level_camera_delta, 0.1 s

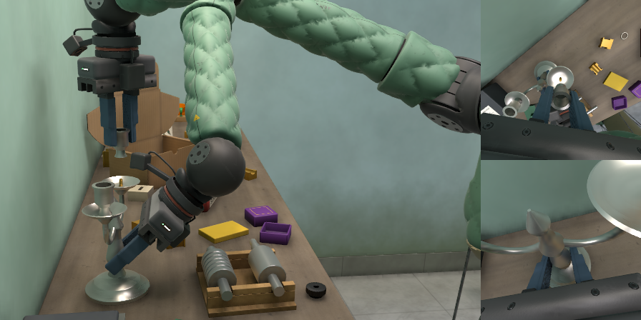R -182 385 794, -72 69 -8, -11 0 99, 30. L -181 206 855, -1 100 0, 66 0 75, 26. Base. Camera 436, 0 27 96, 100 -2 0

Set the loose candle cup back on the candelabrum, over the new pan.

R500500500500500500494 L499521500500500500496 B500500500
